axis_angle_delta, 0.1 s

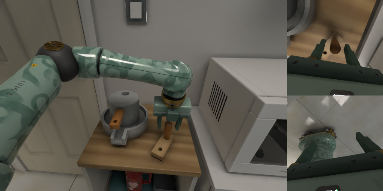R 422 -288 606, -22 0 -97, 0 -100 0, 110. L 583 173 884, 15 8 -99, 45 -89 0, 52. Base. Head 32 30. Camera 220 48 1231, 73 46 -51, 53 -85 0

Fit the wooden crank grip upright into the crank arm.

right position: 0.0 0.0 0.0
left position: 0.0 0.0 -1.2; rotation: -0.35 -0.88 -0.31 0.1
base: 0.0 0.0 0.0
